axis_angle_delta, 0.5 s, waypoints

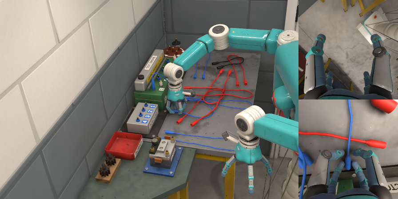R 544 -253 817, -4 1 -100, 93 36 -3, 31, tips 0 -22 123, 22 0 123, 0 22 123, -22 0 123. L 328 346 984, -1 -1 -100, -1 -100 1, 126, tips 0 73 123, 73 0 123, 0 -73 123, -73 0 123. Base. Camera 529 1243 1881, 8 -83 -55, -100 -4 -9

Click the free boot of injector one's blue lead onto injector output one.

right position: 0.0 0.1 -0.1; rotation: 0.63 0.76 0.12 0.3; gripper: 1.3; thumb: 0.0 0.9 0.0; index: -1.1 0.0 0.0; middle: 0.0 -1.0 0.0; ring: 1.0 0.0 0.0
left position: 0.1 0.0 0.0; rotation: 0.59 -0.35 0.73 0.5
base: 0.0 0.0 -0.1
